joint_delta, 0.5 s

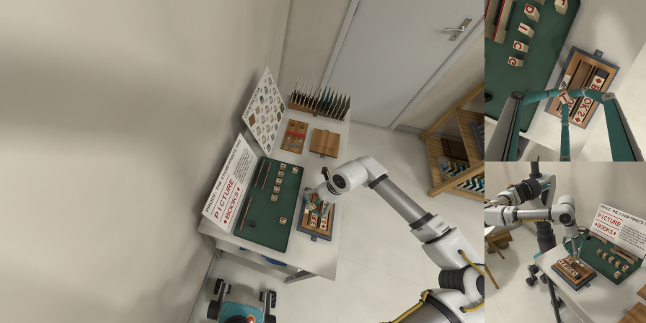R joints 119 55 -107 98 -78 83 -35, 565 -222 91, 5 7 -100, -23 -97 -9, 24, tips 0 -20 199, 13 7 198, -18 10 199. Torso joints 227. Camera 187 6 936, 53 11 -84, 20 -98 -1

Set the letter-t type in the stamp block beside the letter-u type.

R469536514501472481128485t500503499i500500500m503496499
